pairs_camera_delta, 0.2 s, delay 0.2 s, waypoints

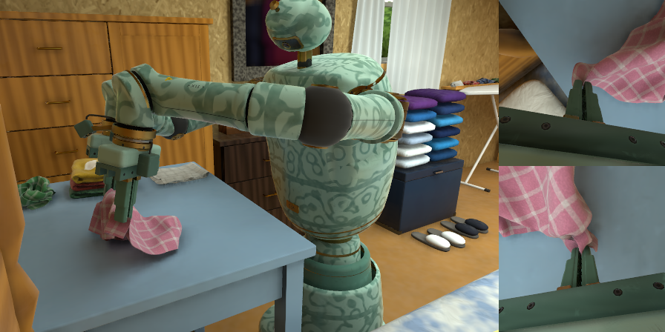R -302 55 804, -17 98 12, -84 -8 -54, 3. L -216 82 634, -19 97 18, 30 -12 95, 3. Base. Camera 1204, -1 -95 -30

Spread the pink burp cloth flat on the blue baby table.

R: position x=-23 y=+45 z=-2 rotation rx=+1.5 ry=+0.6 rz=-1.3 grip=-3 | L: position x=-29 y=+44 z=-5 rotation rx=-0.2 ry=+8.9 rz=-0.8 grip=+2 | base forward=+0 left=+0 turn_left=+0.0
